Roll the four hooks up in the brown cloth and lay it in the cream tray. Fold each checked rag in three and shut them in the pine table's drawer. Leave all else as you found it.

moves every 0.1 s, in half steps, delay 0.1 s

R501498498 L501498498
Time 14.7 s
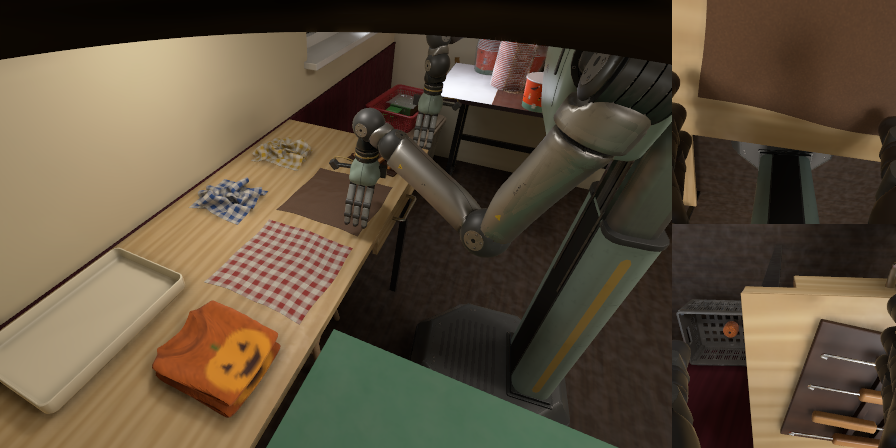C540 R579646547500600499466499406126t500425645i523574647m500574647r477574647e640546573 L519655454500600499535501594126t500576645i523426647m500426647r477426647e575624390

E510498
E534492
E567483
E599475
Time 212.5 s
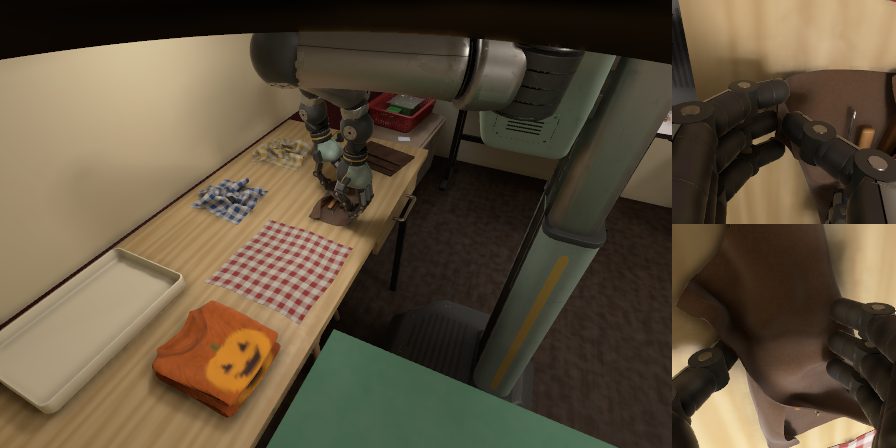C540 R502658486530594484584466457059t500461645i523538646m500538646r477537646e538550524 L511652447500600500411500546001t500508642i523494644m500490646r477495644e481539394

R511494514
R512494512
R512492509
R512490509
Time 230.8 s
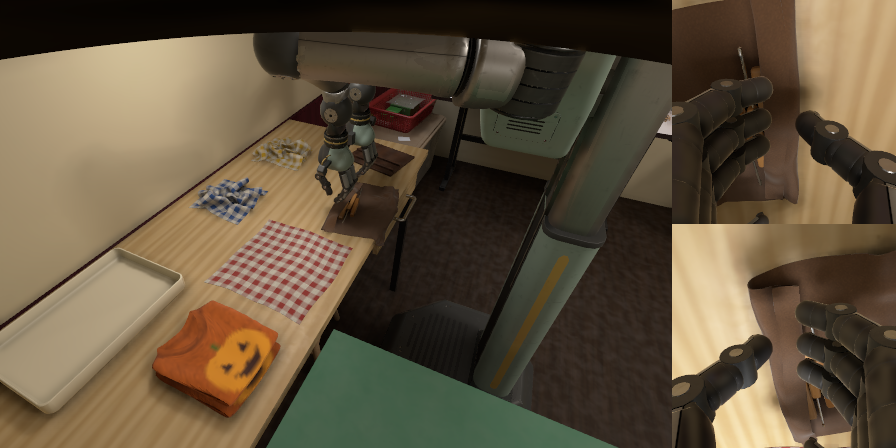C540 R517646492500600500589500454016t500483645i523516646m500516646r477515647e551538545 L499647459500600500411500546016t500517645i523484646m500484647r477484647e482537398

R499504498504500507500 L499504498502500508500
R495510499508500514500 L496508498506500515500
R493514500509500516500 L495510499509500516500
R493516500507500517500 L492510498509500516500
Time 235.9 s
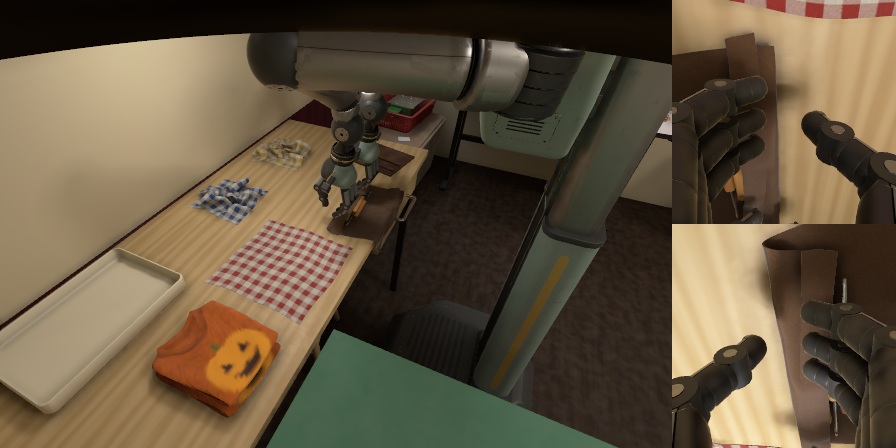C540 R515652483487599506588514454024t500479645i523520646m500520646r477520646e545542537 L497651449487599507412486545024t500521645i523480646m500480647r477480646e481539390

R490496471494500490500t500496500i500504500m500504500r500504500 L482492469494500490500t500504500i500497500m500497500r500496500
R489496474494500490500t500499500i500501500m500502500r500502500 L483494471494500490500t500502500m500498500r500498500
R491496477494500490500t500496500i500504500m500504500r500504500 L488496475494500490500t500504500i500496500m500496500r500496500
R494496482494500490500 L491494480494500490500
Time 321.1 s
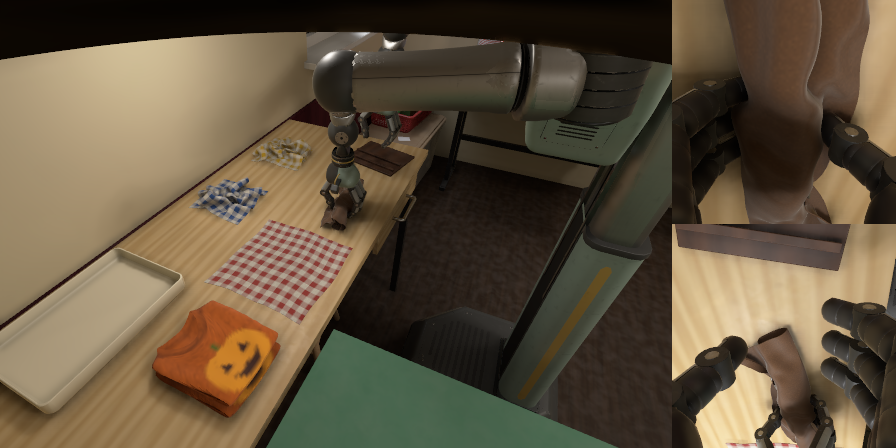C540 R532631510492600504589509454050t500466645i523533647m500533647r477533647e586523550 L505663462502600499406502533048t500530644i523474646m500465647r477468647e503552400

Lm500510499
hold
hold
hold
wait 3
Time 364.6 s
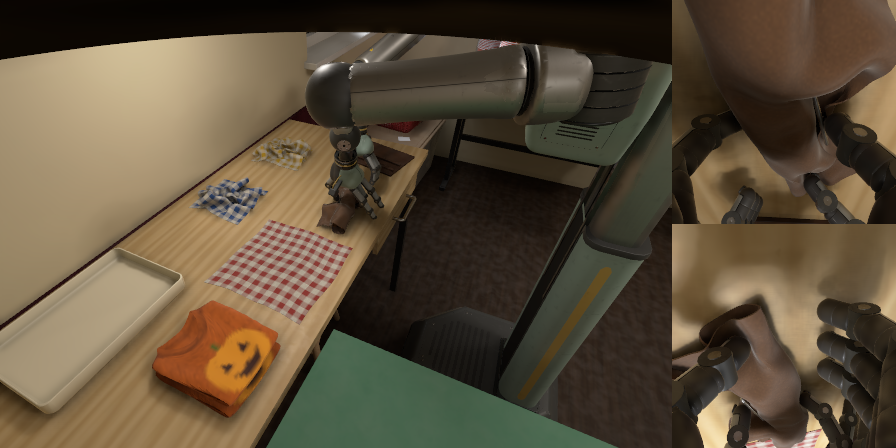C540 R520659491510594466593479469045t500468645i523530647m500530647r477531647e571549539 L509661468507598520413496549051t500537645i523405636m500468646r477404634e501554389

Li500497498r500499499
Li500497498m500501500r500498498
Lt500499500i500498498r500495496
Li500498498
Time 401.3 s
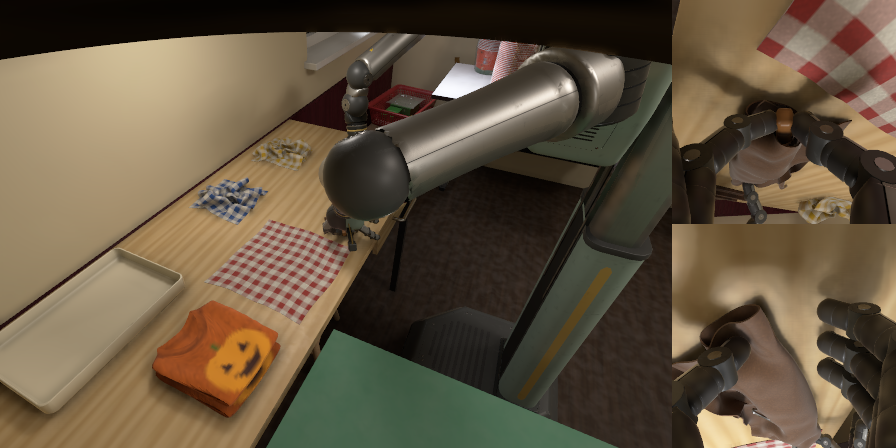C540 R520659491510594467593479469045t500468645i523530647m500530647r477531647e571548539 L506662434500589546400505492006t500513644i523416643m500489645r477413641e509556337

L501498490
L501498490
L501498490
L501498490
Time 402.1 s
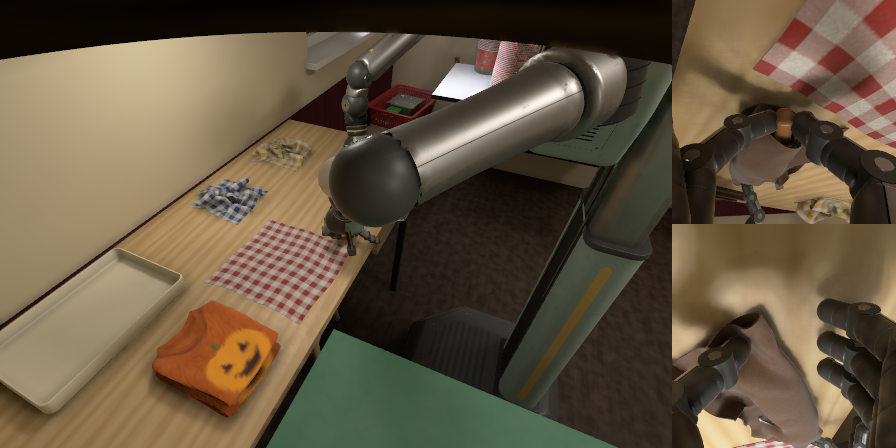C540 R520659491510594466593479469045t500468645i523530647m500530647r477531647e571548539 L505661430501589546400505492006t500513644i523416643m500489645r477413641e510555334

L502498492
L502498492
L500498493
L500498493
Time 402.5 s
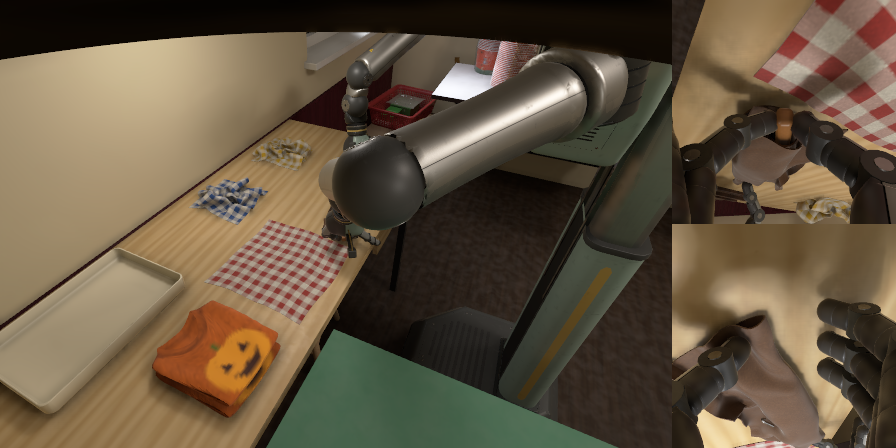C540 R520659491510594466593479469045t500468645i523530647m500530647r477531647e571548539 L505661428501589546400505492006t500513644i523416643m500489645r477413641e511555332

L500498493
L501498495
hold
hold
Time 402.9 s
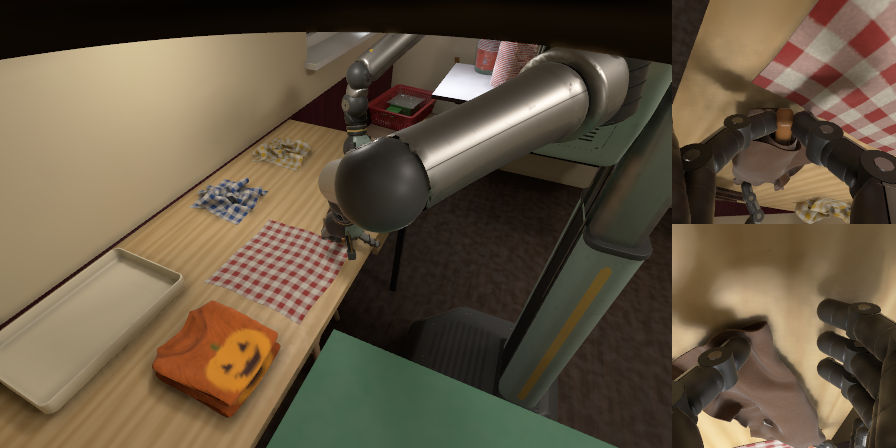C540 R520659491510594466593479469045t500468645i523530647m500530647r477531647e571548538 L505661427501589546400505492006t500513644i523416643m500489645r477413641e512555331

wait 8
Rt500500501
hold
hold
hold
Rt500499500
hold
hold
R503500501
hold
hold
hold
Rt500498500
hold
Rt500498499
hold
hold
hold
hold
hold
Rt500499501
Rt500500501
hold
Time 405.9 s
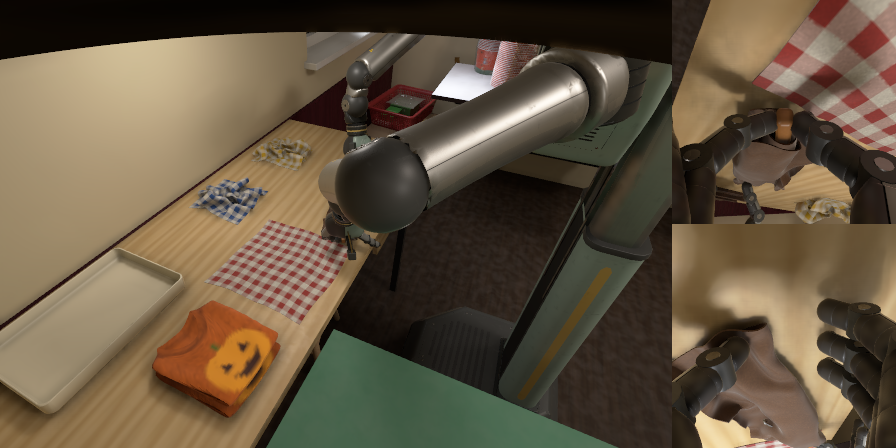C540 R520659491510594466593479469045t500467645i523530647m500530647r477531647e571549538 L505661427501589546400505492006t500513644i523416643m500489645r477413641e512555331

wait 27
Rt500501500
Rt500501500
hold
Rt500499500
R503494501t500499500
R503486501
R503480501
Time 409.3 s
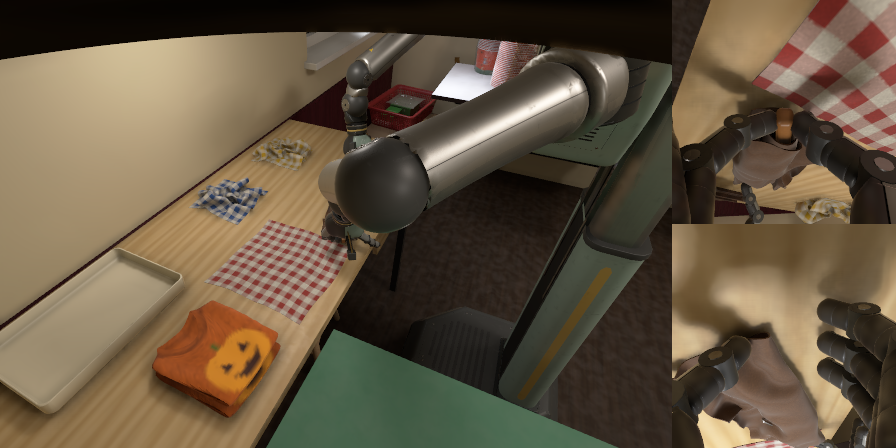C540 R520658491510594466593479469045t500468645i523530647m500530647r477531647e571548539 L505661427501589546400505492006t500513644i523416643m500489645r477413641e512555331

R503482501
R501486497
R499490491
R500494484
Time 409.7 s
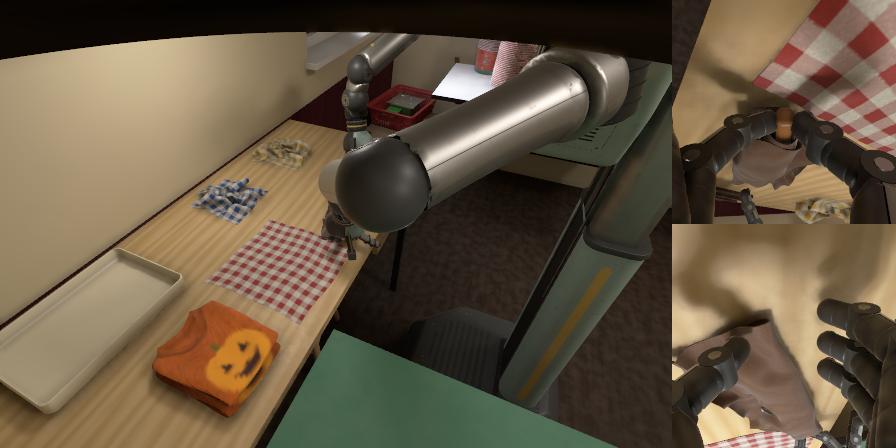C540 R520655490510594466593479469045t500468645i523530647m500530647r477531647e571546539 L505661427501589546400505492006t500513644i523416643m500489645r477413641e512555331

R499496479
R500498477
R499498479
R502500487
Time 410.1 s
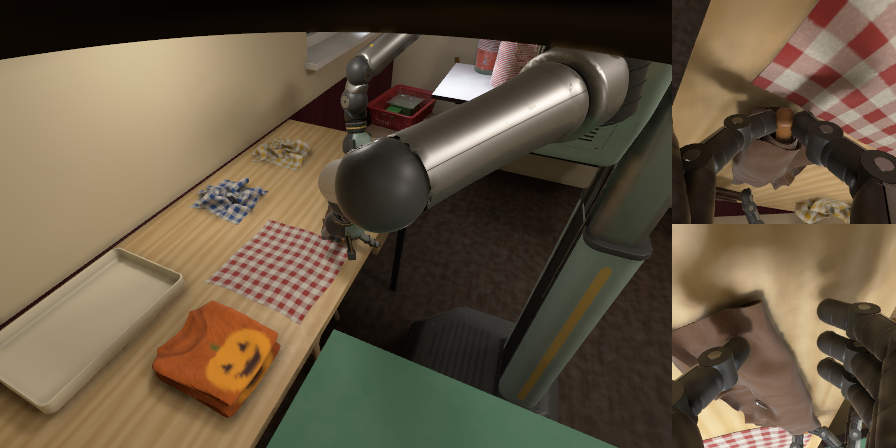C540 R519655485510594466593479469045t500468645i523530647m500530647r477531647e570547537 L505661427501589546400505492006t500513644i523416643m500489645r477413641e512555331

R502504496
R503510501
R501514502
R503516501
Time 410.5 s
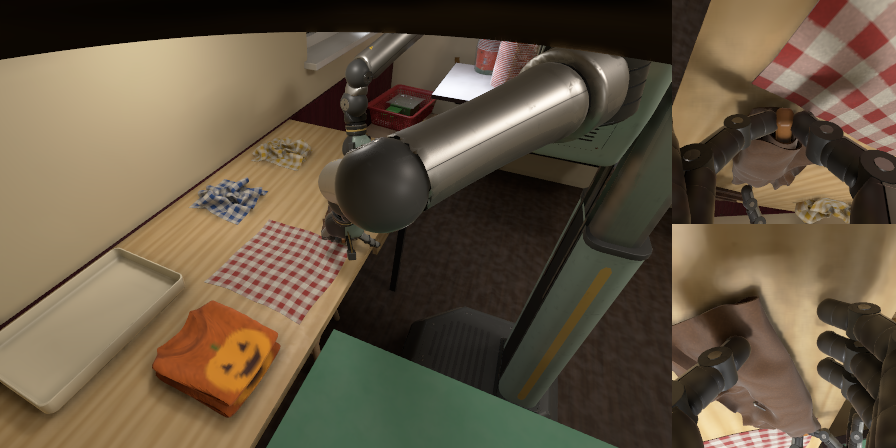C540 R519657485510594466593479469045t500468645i523530647m500530647r477531647e569548536 L505661427501589546400505492006t500513644i523416643m500489645r477413641e512555331

R503514501
R503510501
hold
hold
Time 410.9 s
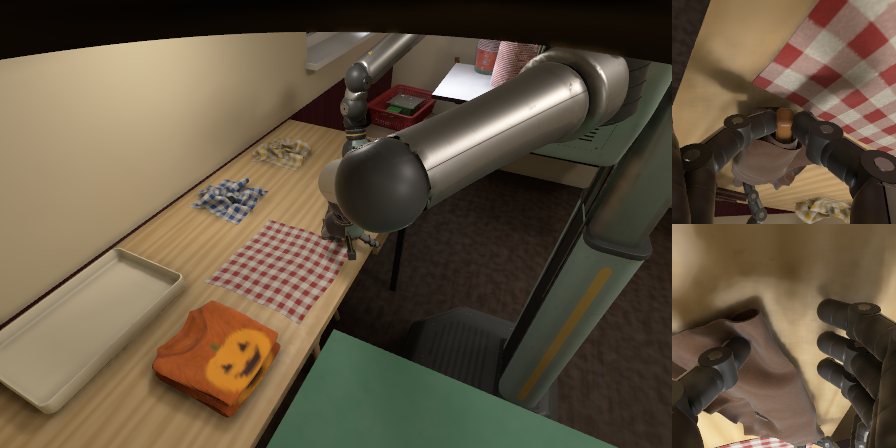C540 R519659485510594466593479469044t500468645i523530647m500530647r477531647e569550536 L505661427501589546400505492006t500513644i523416643m500489645r477413641e512555331

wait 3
R503502501
L502498499
hold
R504502500 L501498497
L502498496
L501498495
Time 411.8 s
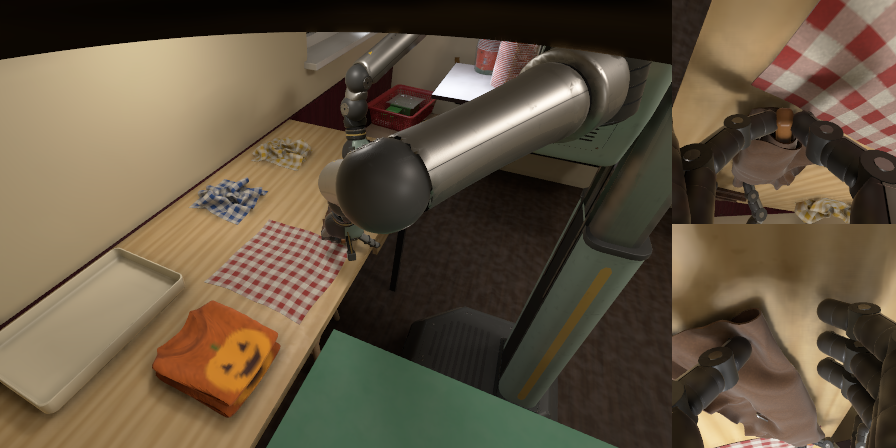C540 R519660485510594467593479469044t500469645i523530647m500530647r477531647e569550536 L505661426501589546400505492006t500513644i523416643m500489645r477413641e512555331

Rt500498501 L501498495
L502498492
L502498492
L502498492
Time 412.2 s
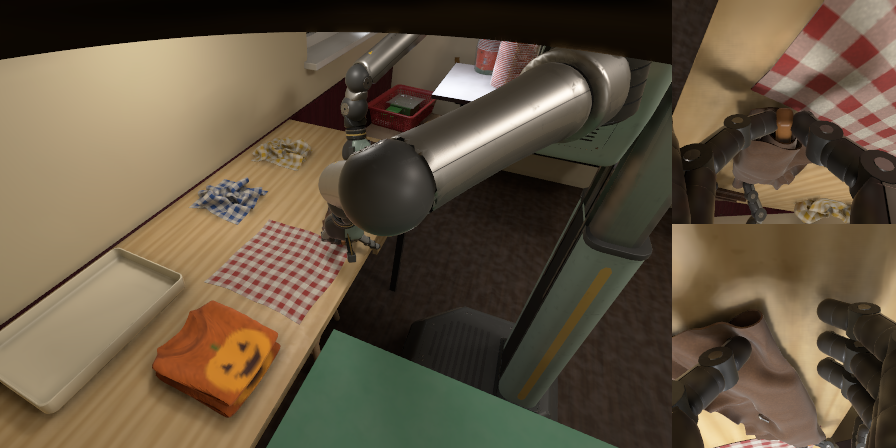C540 R519660485509594467593480469044t500468645i523530647m500530647r477531647e569550536 L505661424500589546400505492006t500513644i523416643m500489645r477413641e513555329

L502498492
L501498490
L501498490
L501498490
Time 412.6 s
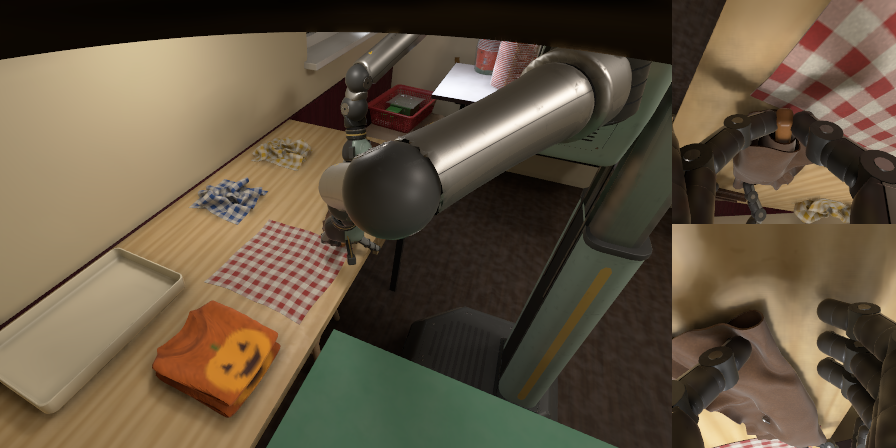C540 R519660485509594467593480469044t500468645i523530647m500530647r477531647e569550536 L505661423501589546400505492006t500513644i523416643m500489645r477413641e513554328

Rt500497501 L501498490
L501498490
L501498490
R504504502 L501498490
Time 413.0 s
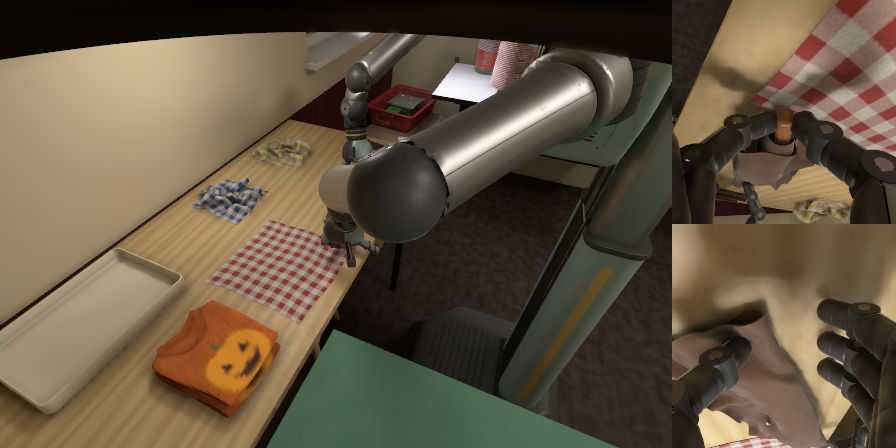C540 R519659485509594466593480469044t500468645i523530647m500530647r477531647e569550536 L505661421501589546400505492006t500513644i523416643m500489645r477413641e514554327

Rt500497500 L501498490
L502498492
L500498493
hold
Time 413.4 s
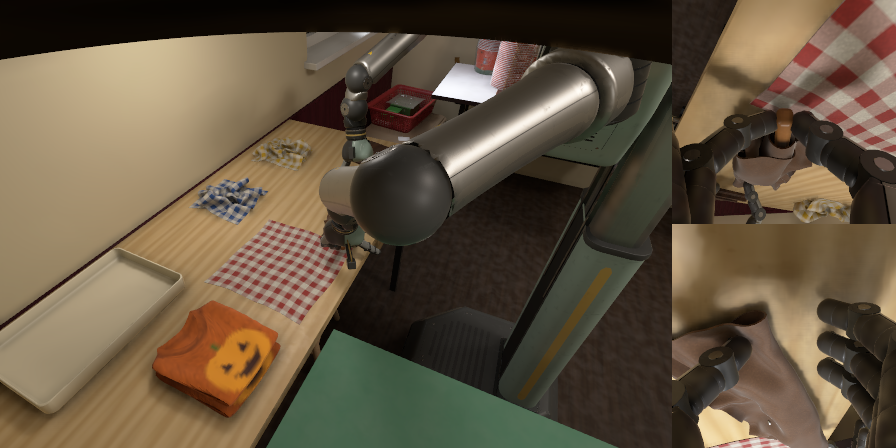C540 R519660484509594466593480469044t500469645i523530647m500530647r477531647e569550536 L505661420501589546400505492006t500513644i523416643m500489645r477413641e515554325

Rt500496501
L502498496
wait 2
Rt500496501
hold
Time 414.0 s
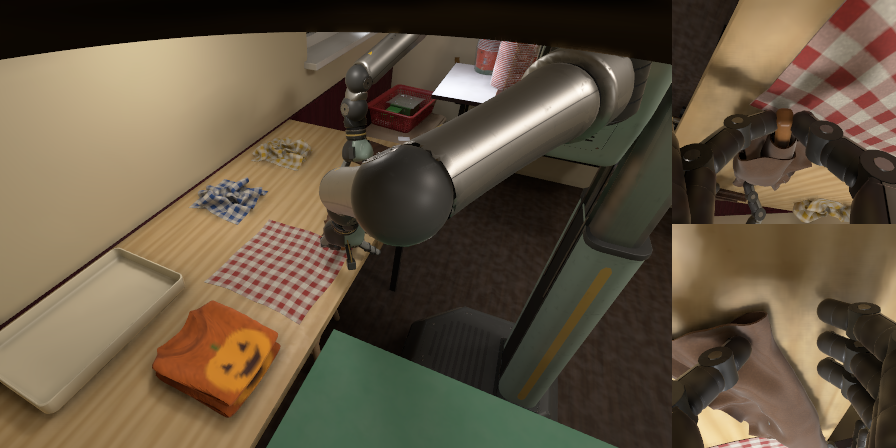C540 R519660484509594466593480469044t500468645i523530647m500530647r477531647e569550536 L505661419501589546400505492006t500513644i523416643m500489645r477413641e515554325

hold
Rt500495501
hold
hold
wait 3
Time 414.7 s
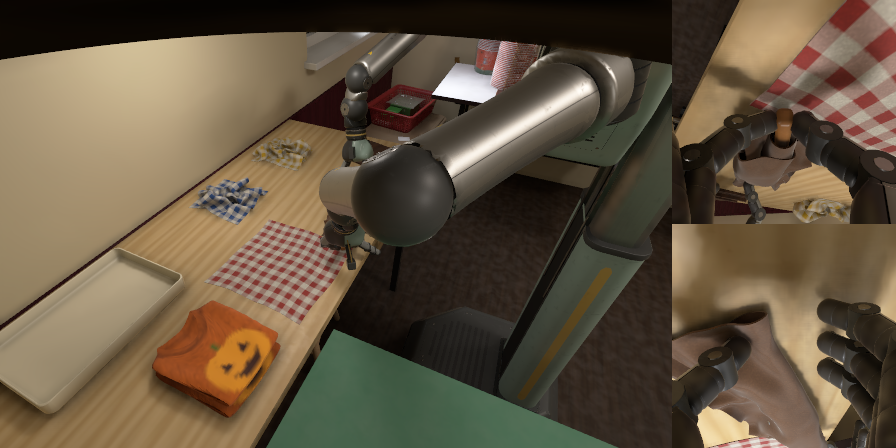C540 R519660484509594466593480469044t500468645i523530647m500530647r477531647e569550536 L505661419501589546400505492006t500513644i523416643m500489645r477413641e515554325

hold
hold
hold
Rt500495501
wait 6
Rt500494501
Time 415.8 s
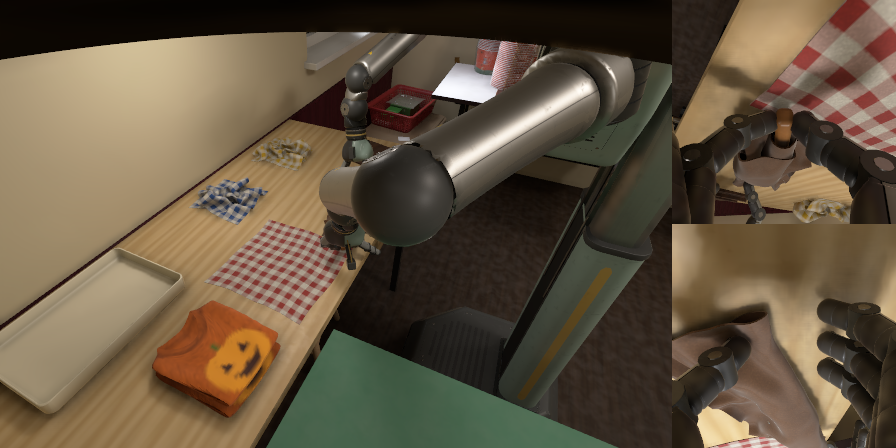C540 R519660484509594466593480469045t500468645i523530647m500530647r477531647e569550536 L505661419501589546400505492006t500513644i523416643m500489645r477413641e515554325

hold
hold
hold
hold
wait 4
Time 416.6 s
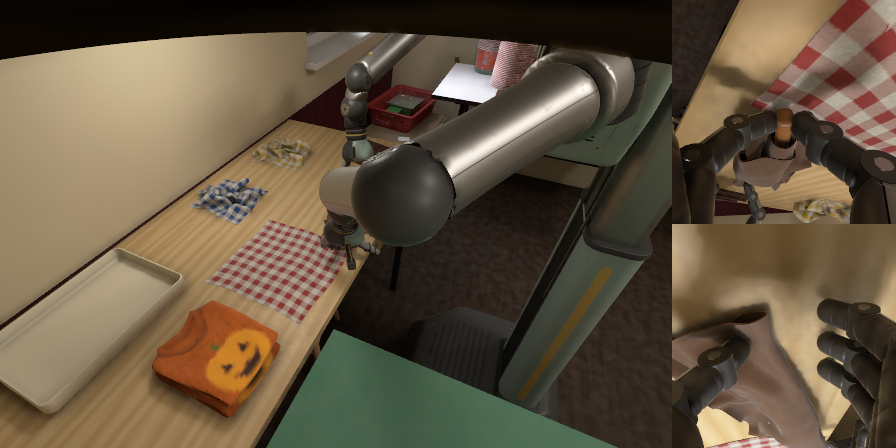C540 R519660484509594466593480469045t500468645i523530647m500530647r477531647e569550536 L505661419501589546400505492006t500513644i523416643m500489645r477413641e515554325

hold
hold
Rt500495501
hold
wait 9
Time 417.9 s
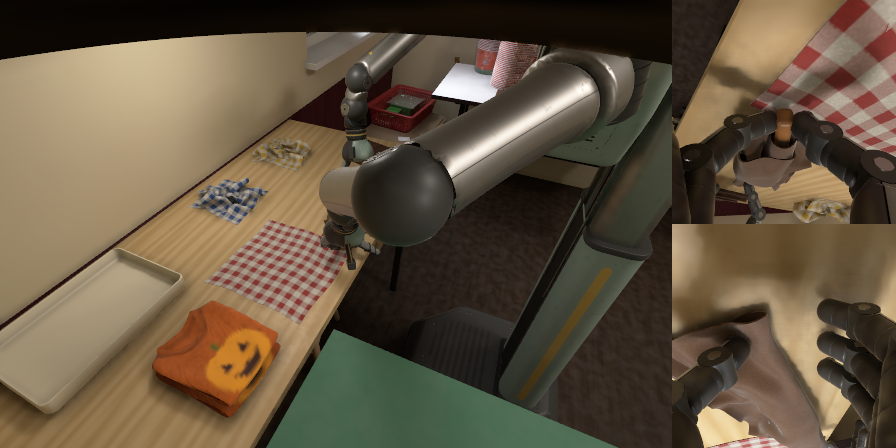C540 R519660484509594466593480469045t500468645i523530647m500530647r477531647e569550536 L505661419501589546400505492006t500513644i523416643m500489645r477413641e515554325

hold
hold
hold
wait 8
Rt500496501
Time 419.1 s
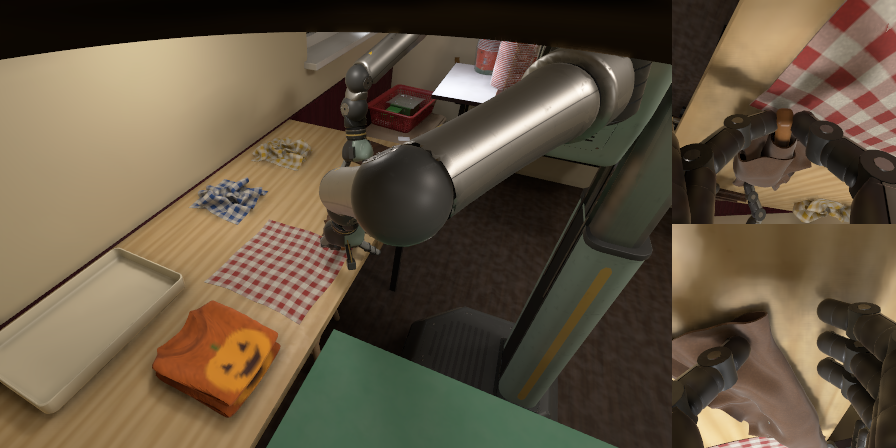C540 R519660484509594466593480469045t500468645i523530647m500530647r477531647e569550536 L505661419501589546400505492006t500513644i523416643m500489645r477413641e515554325

hold
hold
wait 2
Rt500496500
hold
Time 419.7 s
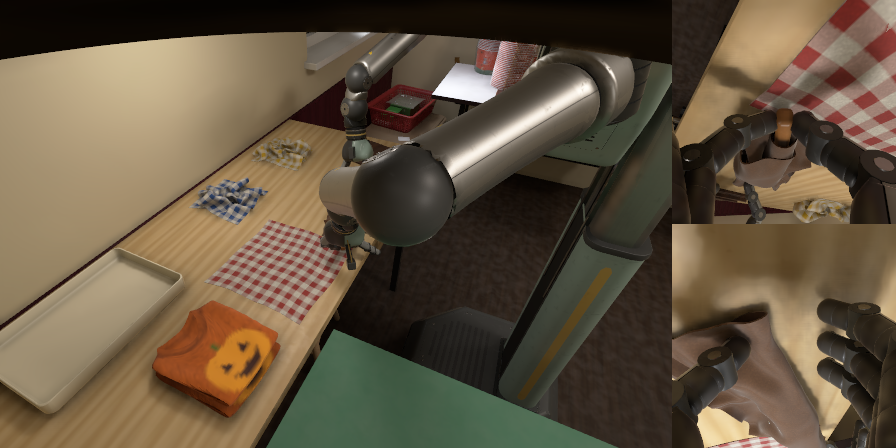C540 R519660484509594466593480469045t500468645i523530647m500530647r477531647e569550536 L505661419501589546400505492006t500513644i523416643m500489645r477413641e515554325

hold
hold
hold
Rt500497501
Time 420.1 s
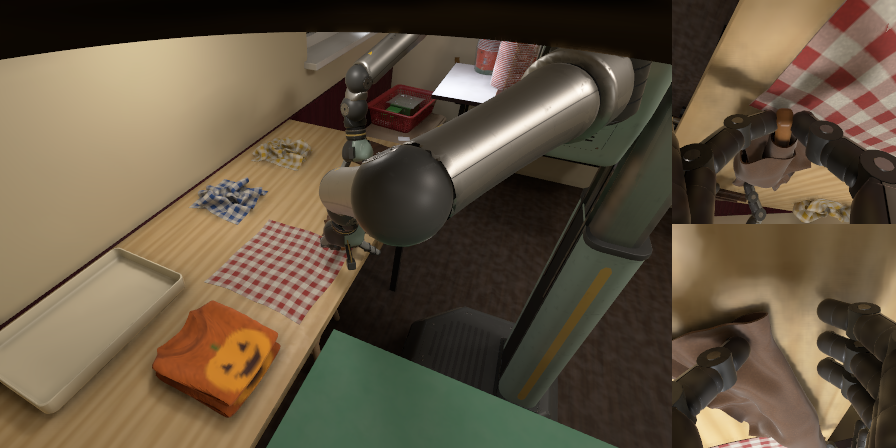C540 R519660484510594466593479469045t500468644i523530647m500530647r477531647e569550536 L505661419501589546400505492006t500513644i523416643m500489645r477413641e515554325

hold
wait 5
L501498497
L500498496
L500498493
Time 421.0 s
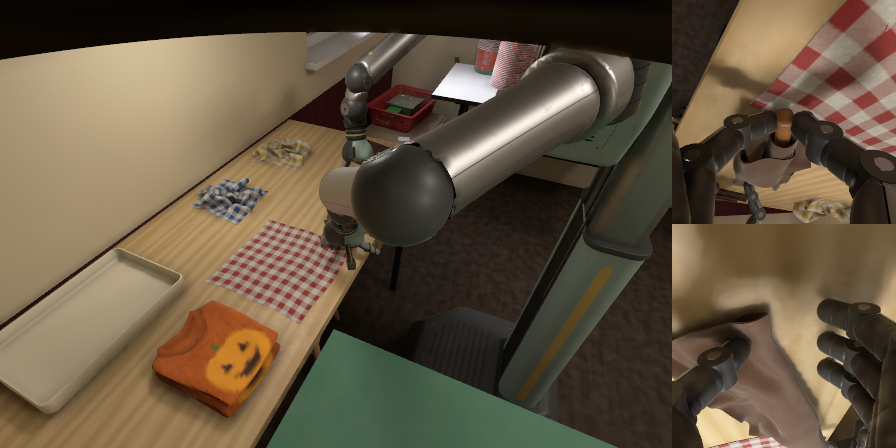C540 R519660484509594466593480469045t500468645i523530647m500530647r477531647e569550536 L504661419501589546400505492006t500513644i523416643m500489645r477413641e516554325

Rt500497502
L501498495
L501498495
Rt500497501 L500500493
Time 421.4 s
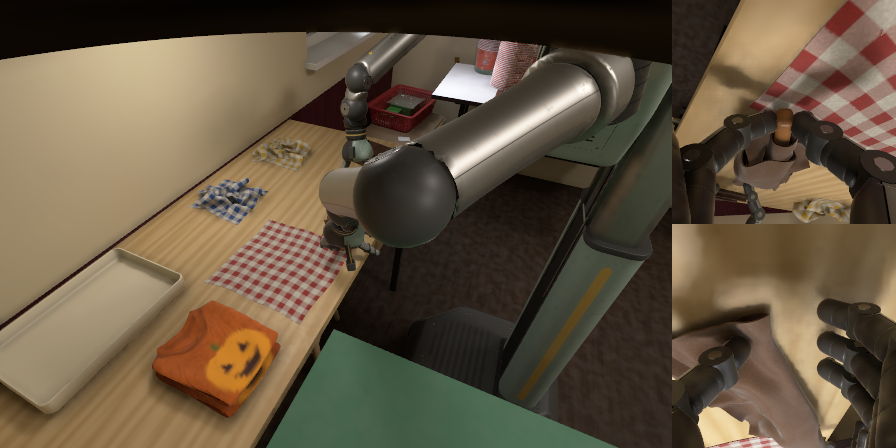C540 R519659484509594466593480469044t500468645i523530647m500530647r477531647e569550536 L504661418501589546400505492006t500513644i523416643m500489645r477413641e516554324

hold
L501498495
hold
Rt500497500
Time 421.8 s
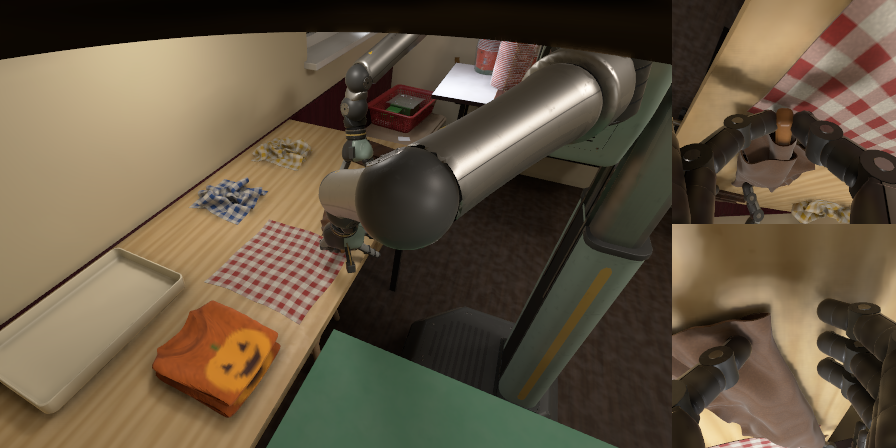C540 R519659484509594466593480469044t500468646i523530647m500530647r477531647e569550536 L504661417501589546400505492006t500513644i523416643m500489645r477413641e516553324

hold
hold
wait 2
L502498503
hold
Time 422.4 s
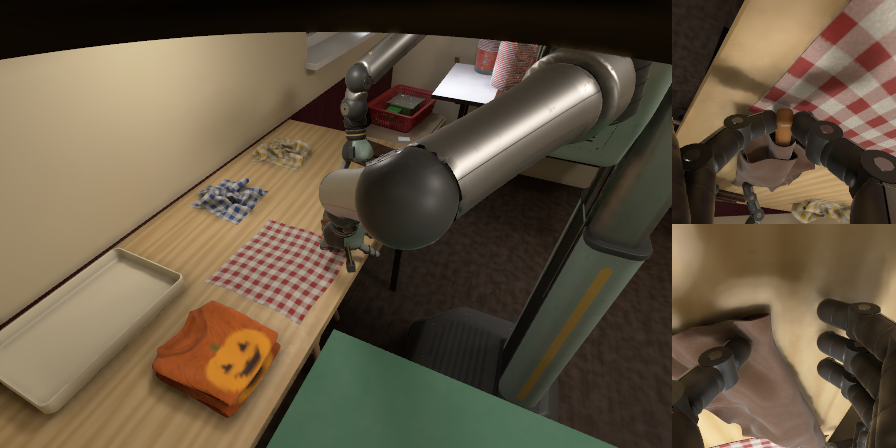C540 R519660485509594466593480469044t500468645i523530647m500530647r477531647e569550536 L504661417501589546400505492006t500513644i523416643m500489645r477413641e516553324

hold
Rt500496500 L503498501
hold
R504498502
R503486501
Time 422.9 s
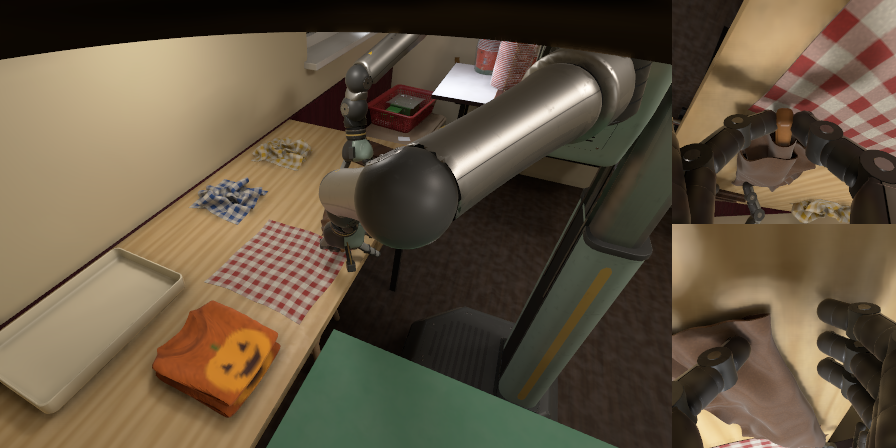C540 R519659485510594467593479469046t500467645i523530647m500530647r477531647e569550536 L504661418501589546400505492006t500513644i523416643m500489645r477413641e516553324

R500474496t500498501
R499466494t500501500
R500468493t500502500
R499474491t500503500
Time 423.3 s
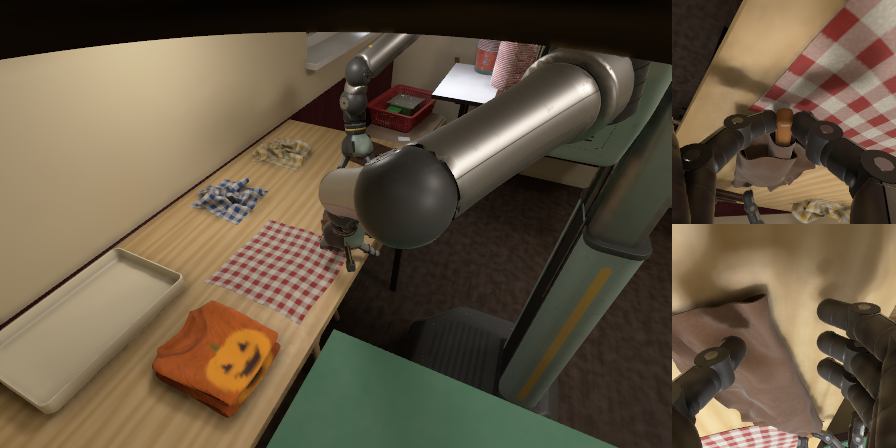C540 R518654484510594467593479469047t500465645i523530647m500530647r477531647e569547537 L504661418501589546400505492006t500513644i523416643m500489645r477413641e516553324

R496480489504498502500
R493488483510494508500
R490494476513492513500
R486494469513492513500
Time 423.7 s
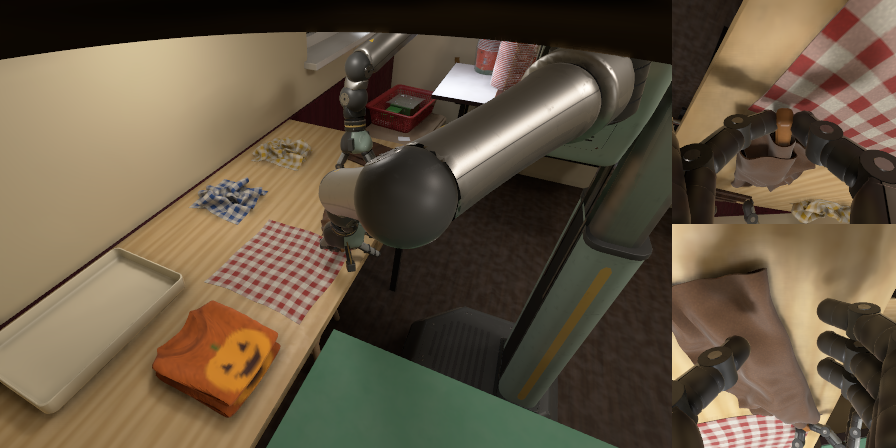C540 R516651480506596473595486471045t500468645i523530647m500530647r477531647e567544534 L504661418501589546400505492006t500513644i523416643m500489645r477413641e516553324

R483492464513492513500
R481494456514492515500
R478496455515492514500
R476496451515490514500e465488444
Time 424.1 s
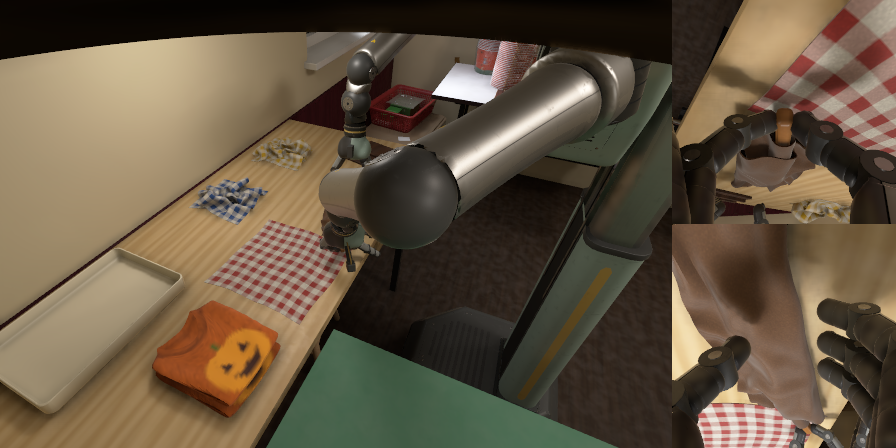C540 R512650472498598481597497475045t500468645i523530647m500530647r477531647e563542529 L504661418501589546400505492006t500513644i523416643m500489645r477413641e516553324

R477496453514490515500
R479496457514492515500
R481496460514492515500
R484496465513492513500
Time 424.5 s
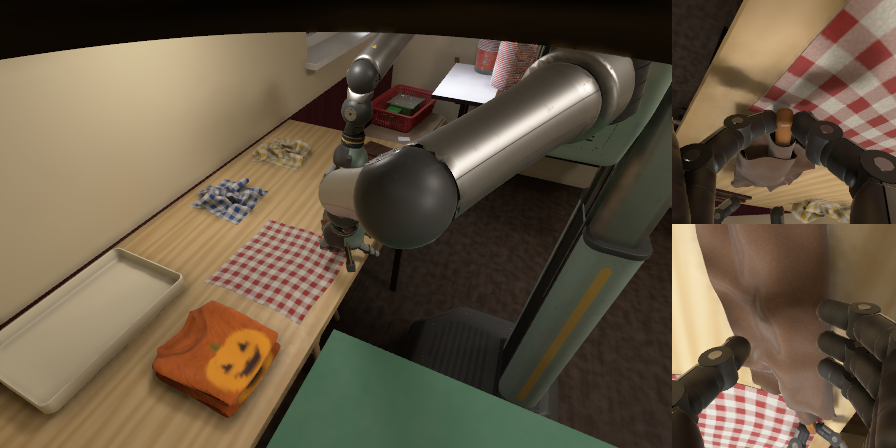C540 R506650461488599493598511483045t500468645i523530647m500530647r477531647e556540515 L504661417501589546400505492006t500513644i523416643m500489645r477413641e516553324

R489496474514492512500
R494498482515492514500
R498500489512494512500
R502502496
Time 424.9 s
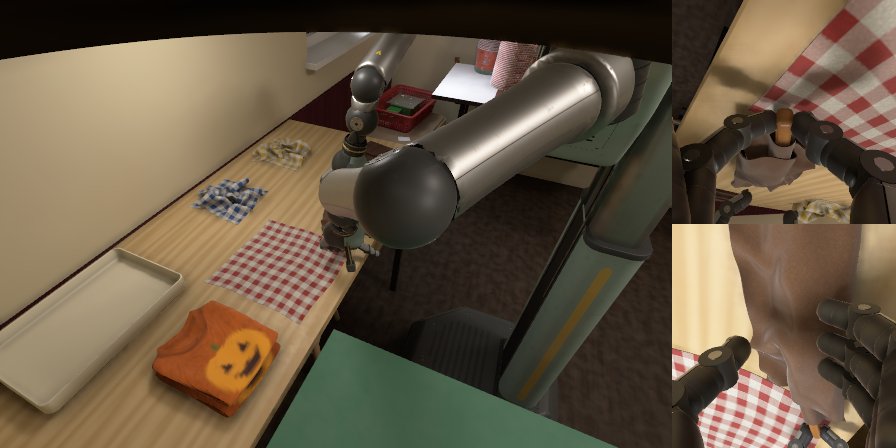C540 R504650457480598501597520490045t500468645i523530647m500530647r477531647e554539509 L504661417501589546400505492006t500513644i523416643m500489645r477413641e516553324

R503506501
R503512501
R502516499
R503516501
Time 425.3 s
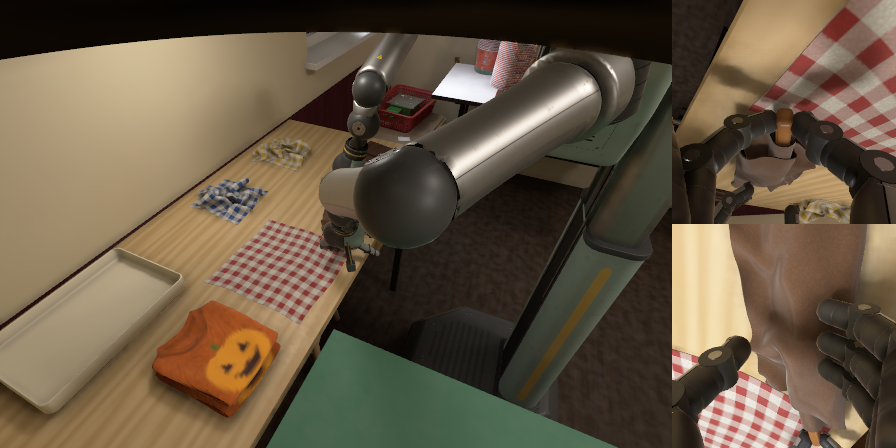C540 R504652457478598502597522491045t500468645i523530647m500530647r477531647e553540507 L504661418501589546400505492006t500513644i523416643m500489645r477413641e516553324

R503514501
R503512501
R503508501
hold
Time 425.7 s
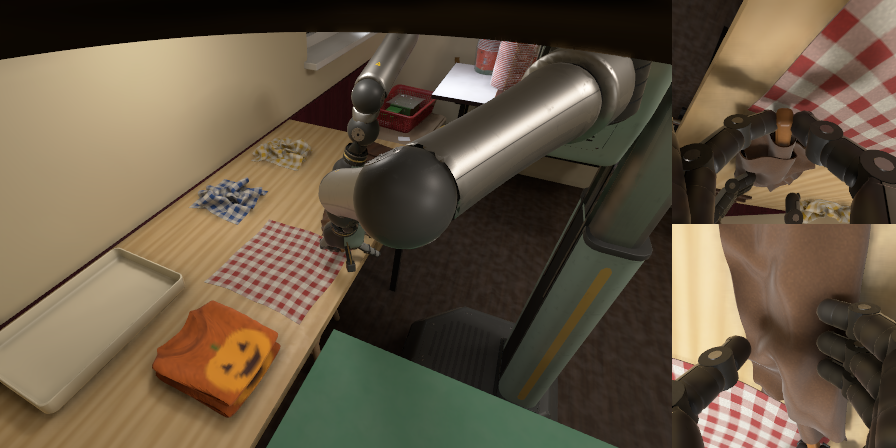C540 R504655457478598502597522491045t500468645i523530647m500530647r477531647e553543506 L504661418501589546400505492006t500513644i523416643m500489645r477413641e516553324

hold
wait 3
R503498505
hold
hold
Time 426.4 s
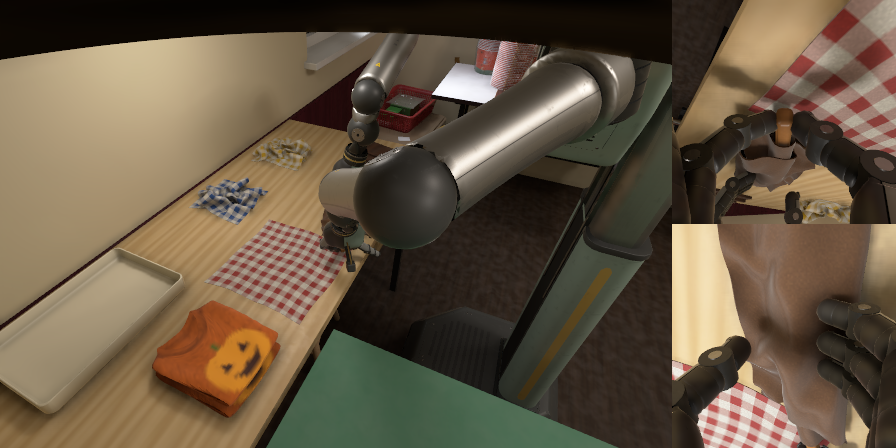C540 R504655457478598502597522491045t500468645i523530647m500530647r477531647e553543507 L504661418501589546400505492006t500513644i523416643m500489645r477413641e516553324

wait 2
R503502501
hold
R503502501
R503502501
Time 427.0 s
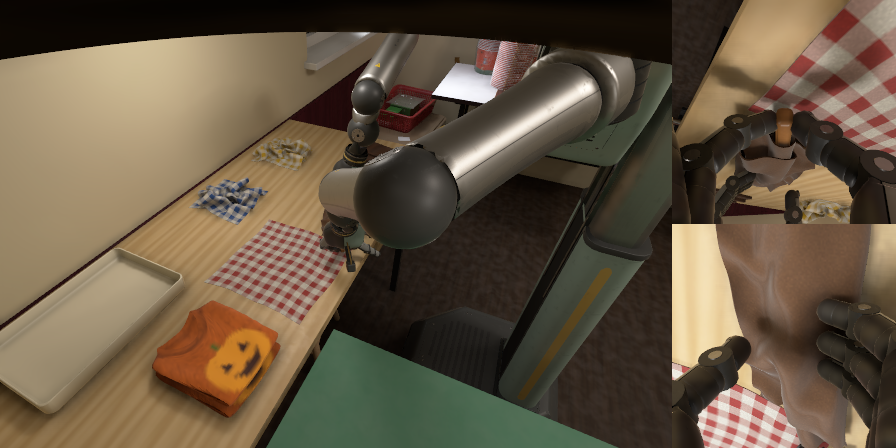C540 R504656457478598502597522491045t500468645i523530647m500530647r477530647e553543507 L504661418501589546400505492006t500513644i523416643m500489645r477413641e516553324

R503504501
hold
R503504501
Ri500501500
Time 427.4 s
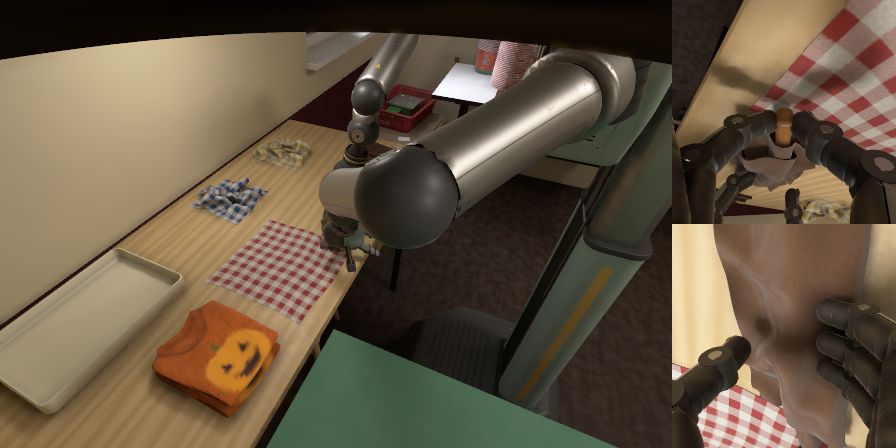C540 R504656457479598502597522491044t500468645i523530647m500530646r477530646e553544507 L504661418500589546400505492006t500513644i523416643m500489645r477413641e516553324

Rr500501501
Rm500502501
Rr500502501
hold
Ri500502500
R503506501
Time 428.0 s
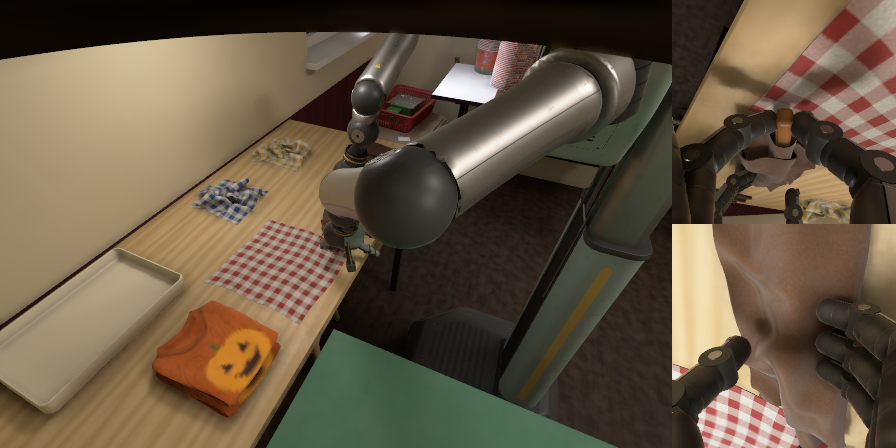C540 R504656457479598502597521491044t500468645i523530647m500530646r477530646e553544507 L504661418501589546400505492006t500513644i523416643m500489645r477413641e516553324

Rm500503501r500503501
R503508501 L502498499
hold
L501498497
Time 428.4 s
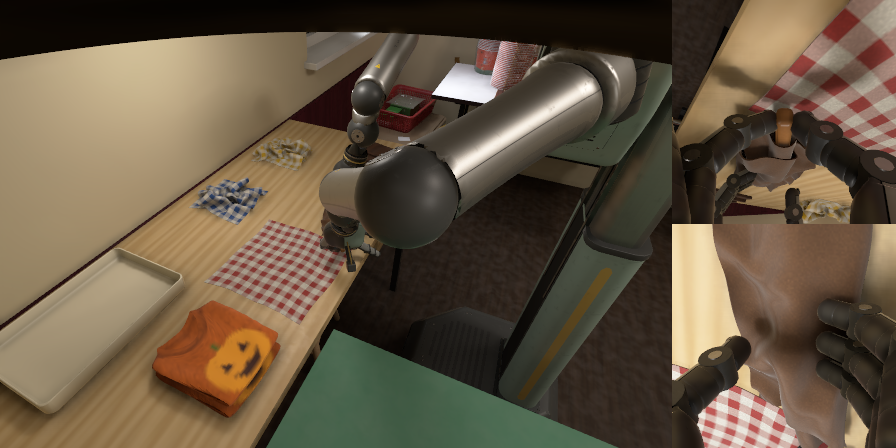C540 R504656457479598502597521491044t500468645i523530646m500529646r477530646e553544507 L504661417500589546400505492006t500513644i523416643m500489645r477413641e516553324

L501498497
Rm500504501r500504502 L501498495
L501498495
L501498495
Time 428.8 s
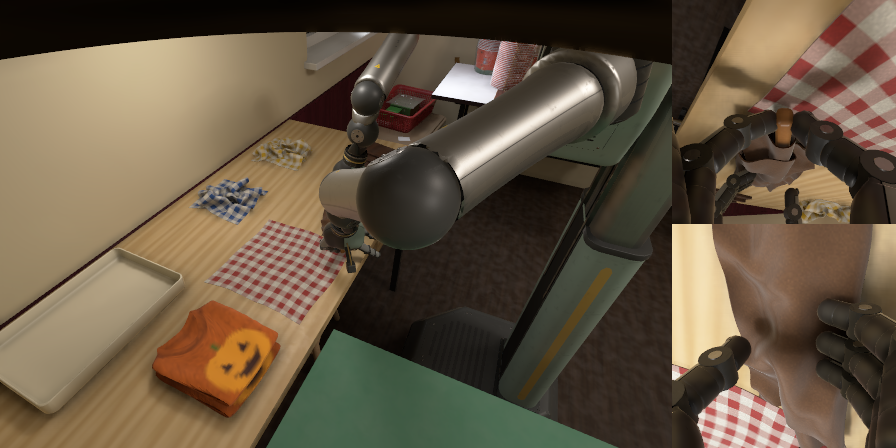C540 R504656457479598502597521491044t500468645i523530646m500530646r477530646e553544507 L504661416500589546400505492006t500513644i523416643m500489645r477413641e517553323

L501500495
Rm500504501 L501500495
Rm500505501 L500498493
Rr500505502 L502498492
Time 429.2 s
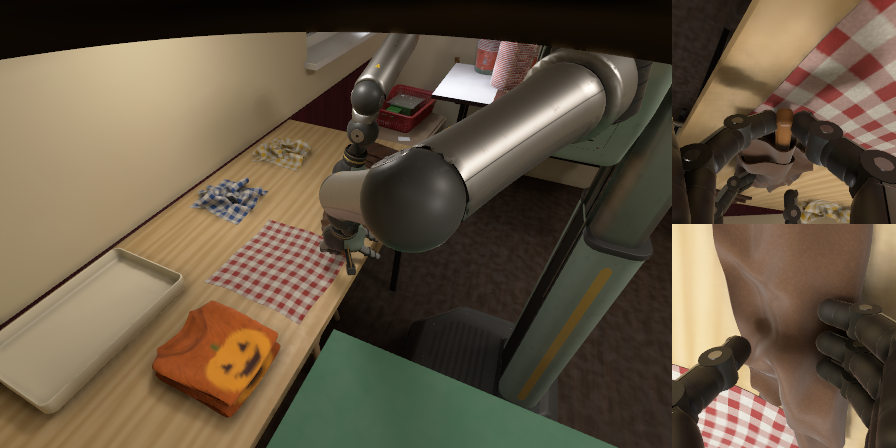C540 R504656457479598501597521491044t500468645i523531646m500530646r477530647e553544507 L504661415501589546400505492006t500513644i523416643m500489645r477413641e517553322

Ri500502501r500505501 L502498492
L500498493
R503508501 L500498493
L500498493
